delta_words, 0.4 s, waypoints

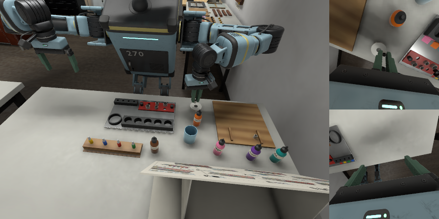R -423 354 588, 0 100 0, -100 0 10, 110. L 148 471 535, 1 100 -1, -99 0 -15, 11. Base. Camera 543, 1 71 70, 100 -2 0

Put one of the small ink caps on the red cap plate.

R right 0 L left 100 down 7 near 6 cw 3 close 11
